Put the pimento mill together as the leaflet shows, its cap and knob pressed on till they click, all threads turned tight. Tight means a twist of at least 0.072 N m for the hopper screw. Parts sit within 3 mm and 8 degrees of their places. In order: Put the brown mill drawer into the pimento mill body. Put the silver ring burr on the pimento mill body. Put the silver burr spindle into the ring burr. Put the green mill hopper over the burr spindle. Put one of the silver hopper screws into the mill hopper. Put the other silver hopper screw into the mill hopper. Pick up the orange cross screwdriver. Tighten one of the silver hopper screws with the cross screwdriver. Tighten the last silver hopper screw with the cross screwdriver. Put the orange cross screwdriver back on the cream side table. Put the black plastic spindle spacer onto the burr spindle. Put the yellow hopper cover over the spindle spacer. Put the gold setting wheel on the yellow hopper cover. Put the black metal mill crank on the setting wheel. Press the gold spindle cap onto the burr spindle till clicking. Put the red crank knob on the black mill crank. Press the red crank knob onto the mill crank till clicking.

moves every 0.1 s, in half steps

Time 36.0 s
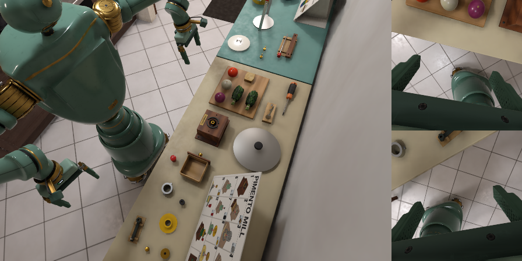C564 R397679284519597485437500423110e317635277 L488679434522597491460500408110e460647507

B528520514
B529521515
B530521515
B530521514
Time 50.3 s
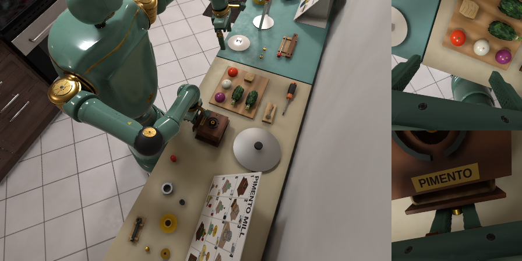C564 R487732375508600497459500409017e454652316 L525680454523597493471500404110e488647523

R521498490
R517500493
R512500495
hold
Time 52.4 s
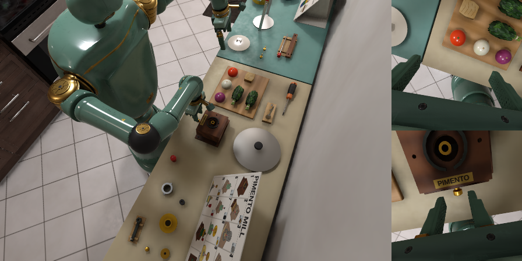C564 R490717374509600496459500409036e453642314 L525680454523597493471500404110e489647523

R492482485498506499500
R483466467497514501500
R470464435496526500500
R458472409492536498500
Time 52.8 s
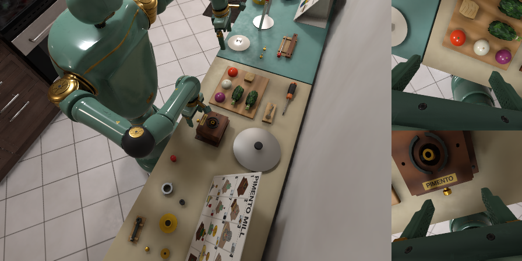C564 R487712367509599493449499414076e449638308 L525680454523597493471500404110e488647523

R453482393489542499500
R451492390489546499500e436478436
R451500390488546496500
R449504389488546496500
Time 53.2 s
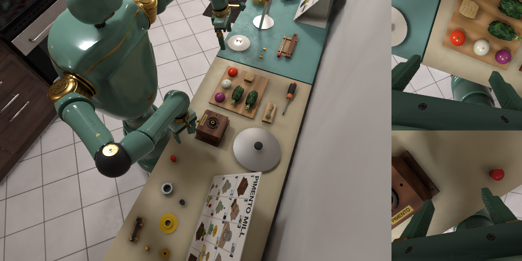C564 R476709343507598484424495435076e435634294 L525680454523597493471500404110e488647523

R448508386488544496500
R450510387488544494500
R451514390488544492500
R450520391488544492500
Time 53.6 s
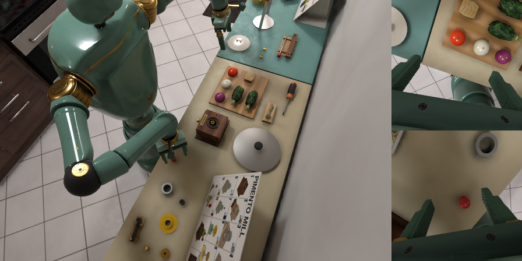C564 R466712319505597475407496464076e416635283 L525680454523597493471500404110e488647523

R450526394487542491500
R455532403488538492500
R470538431491524495500
R484538461495512497500e484516496
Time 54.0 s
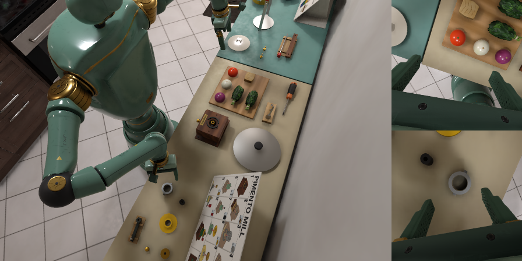C564 R457718300503594467401499489076e402640278 L525679453523597493471500404110e488647523

R495524484e498504499
Re502500501
hold
hold
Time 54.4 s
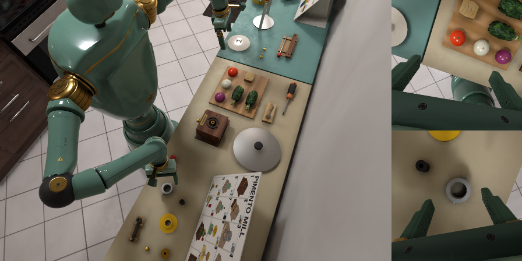C564 R456721298503594466400500491076e401640278 L525679454523597493471500404110e488647523

R497518496
R497534492
R497540487
R500538487
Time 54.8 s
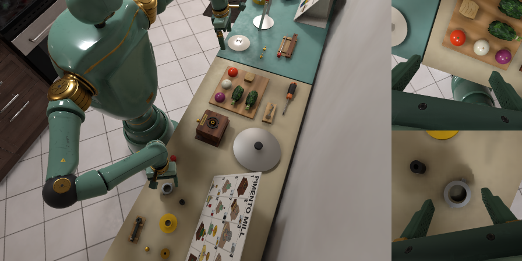C564 R456727296503594466400500491076e402643278 L525680454523597493471500404110e488647523

R498530490
R499520493
R500510496
hold
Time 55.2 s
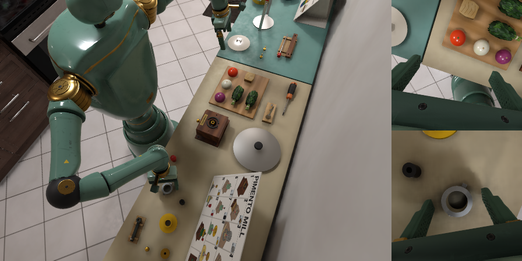C564 R456732294503594466400500491076e402646278 L525680454523597493471500404110e488647523

hold
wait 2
R500498500500500500460
R500498500500500500460
R500500500498500499460
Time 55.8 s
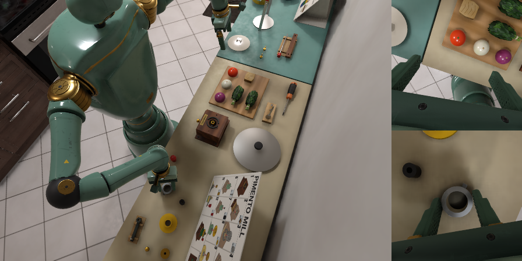C564 R456732294503594466400500491046e402646278 L525680454523597493471500404110e488647523

R500500500498500499490
R499496502500500500490
R501482503502498501490
R506464510502494501500
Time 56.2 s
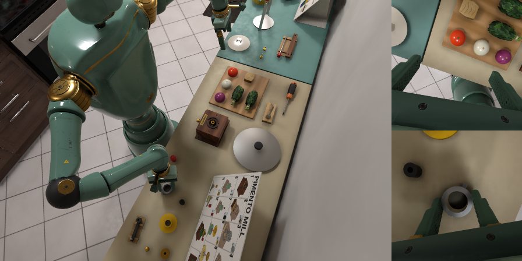C564 R456731295503594466400500491047e402645278 L525680453523597493471500404110e488647523

R520448531504480502500
R538440553506466505500
R555444573508452506500e554466516
R563450588508442506500e567464523
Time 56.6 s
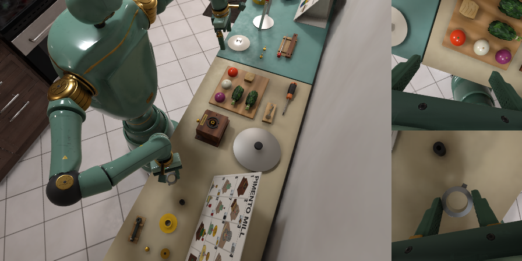C564 R464719305508595471406498467046e408639279 L525680454523597493471500404110e488647523

R567458594509438505500e566472525
R567462597510436503500e569478533
R569468598509434500500e569484537
R571470599505432498500e569484542
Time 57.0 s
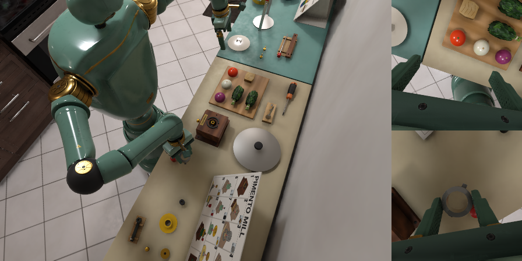C564 R479711326516597482432498427046e423634286 L525679453523597493471500404110e489647523

R573474600504432496500e564492541
R573476600504432493500e563492548
R570482601502432492500e561492551
R572484601500432491500
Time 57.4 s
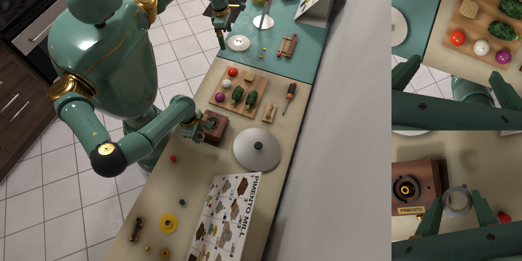C564 R494707347525597494476500403046e437631296 L525680454523597493471500404110e488647523

R571492599499434488500
R564500591500440487500
R542518559500460491500
R521530529501480494500
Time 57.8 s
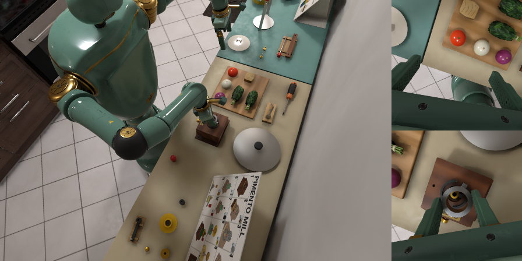C564 R507707365532595505518499402046e448634307 L525680454523597493471500404110e489647523

R506524510
hold
R498500499500500500500
hold
hold
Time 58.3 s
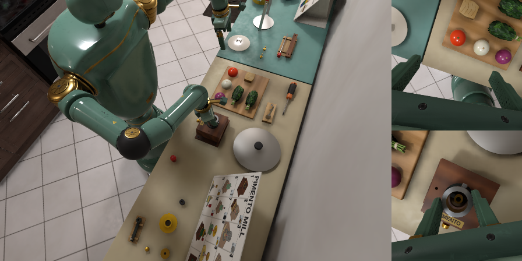C564 R508711367533594507521500402046e448636308 L525680454523597493471500404110e488647523

R498504499501500498500
R498508499
R498510499499500497500
R498510499
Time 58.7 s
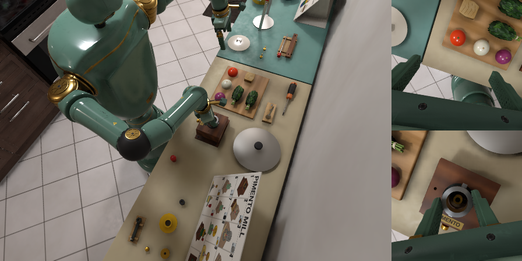C564 R508712366534594507521499402046e448637307 L525680454523597493471500404110e488647523

R497510501
R500510500
R500506500
hold
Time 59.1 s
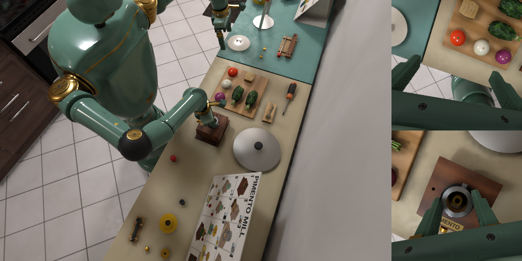C564 R508715366534594506521499402046e449639308 L525680454523597493471500404110e488647523

hold
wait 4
R497502501
R497506501
hold
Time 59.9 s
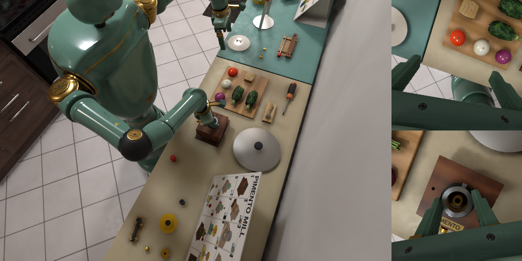C564 R508715367534594507521499402046e449639308 L525680454523597493471500404110e488647523

R498502499
hold
hold
R498502499500500500516
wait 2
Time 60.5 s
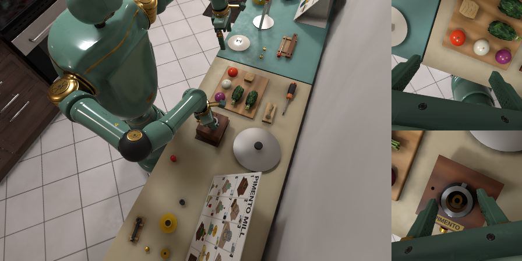C564 R507716366534594507521500402062e449640307 L525680454523597493471500404110e488647523

R500500500
R497490501
R492476498
R484460496
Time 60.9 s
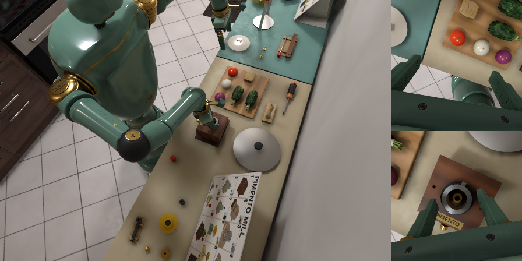C564 R506712366535594507521499402062e448638307 L525680454523597493471500404110e488647523

R479446496
R481446497
R484458496
R489474499
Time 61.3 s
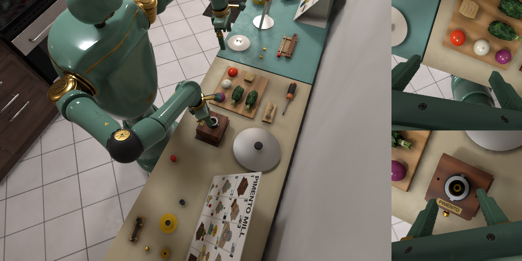C564 R503702365535593507521499402062e445631304 L525680454523597493471500404110e488647523

hold
hold
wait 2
R498498499
B503499500
